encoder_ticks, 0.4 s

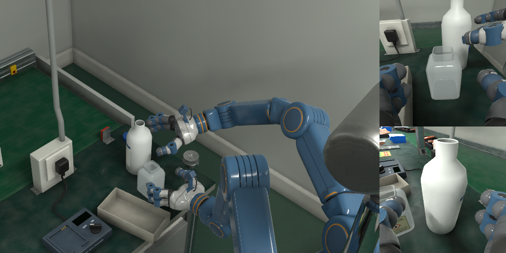R joints 30 60 11 62 59 60 -34, 677 -227 115, 52 82 -24, 84 -54 0, 92, tips 0 -58 116, 15 56 117, -15 56 117. L joints -48 71 -13 106 41 -71 77, 553 -131 86, 99 -8 -14, -8 -100 0, 87, tips 0 56 116, 15 -54 117, -15 -54 117. Torso joints 67. Camera -183 787 1303, 45 -61 -65, -76 -65 8
2388,2736,2170,2754,2725,2729,1666,92,0,-58,116,15,56,117,-15,56,117,1507,2860,1906,3254,2510,1241,2924,87,0,56,116,15,-54,117,-15,-54,117,67

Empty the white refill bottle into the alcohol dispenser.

2353,2785,2176,2709,2728,2698,1675,75,0,-50,116,15,47,117,-15,47,117,1541,2896,1896,3167,2489,1285,2906,74,0,50,115,15,-46,117,-15,-46,117,67
